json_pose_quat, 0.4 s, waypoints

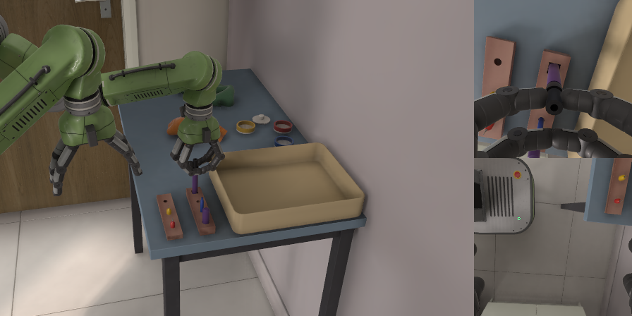R 299 -98 234, 7 12 -99, 100 4 7, 126, tips 18 -74 147, 18 74 147, -18 74 147, -18 -74 147. L 548 52 97, 0 0 -100, 99 11 0, 7, tips 18 12 130, 18 -11 130, -18 -6 129, -18 6 129. Base. Camera 221 -947 789, 33 78 -53, 93 -36 5
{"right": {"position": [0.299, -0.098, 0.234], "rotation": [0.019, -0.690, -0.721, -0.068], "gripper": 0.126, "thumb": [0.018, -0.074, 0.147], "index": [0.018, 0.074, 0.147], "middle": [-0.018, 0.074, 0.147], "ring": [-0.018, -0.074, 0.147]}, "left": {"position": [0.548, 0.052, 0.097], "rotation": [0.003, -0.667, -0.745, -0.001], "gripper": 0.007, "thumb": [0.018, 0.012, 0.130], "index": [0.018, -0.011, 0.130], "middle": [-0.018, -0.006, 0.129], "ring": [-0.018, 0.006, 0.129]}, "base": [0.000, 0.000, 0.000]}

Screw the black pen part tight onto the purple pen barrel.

{"right": {"position": [0.300, -0.098, 0.234], "rotation": [0.018, -0.690, -0.721, -0.067]}, "left": {"position": [0.536, 0.056, 0.095], "rotation": [0.001, -0.880, -0.474, 0.002], "gripper": 0.006, "thumb": [0.018, 0.013, 0.130], "index": [0.018, -0.012, 0.130], "middle": [-0.018, -0.007, 0.130], "ring": [-0.018, 0.007, 0.129]}}
